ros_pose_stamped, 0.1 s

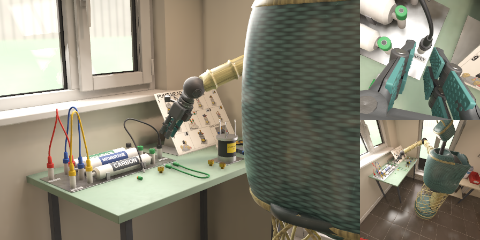R 748 -508 912, 57 -4 -82, -8 -100 -1, 24. Base. Camera -200 1024 1316, 49 -85 -19, -87 -50 -2
pose: {position: {x: 0.7482, y: -0.5084, z: 0.9120}, orientation: {x: 0.954, y: -0.041, z: 0.298, w: 0.007}}
gripper: {position: 0.0236}
base: {forward: 0.0000, left: 0.0000, turn_left: 0.000}

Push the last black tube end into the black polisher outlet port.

pose: {position: {x: 0.7474, y: -0.4621, z: 0.9157}, orientation: {x: 0.973, y: -0.075, z: 0.214, w: -0.043}}
gripper: {position: 0.0316}
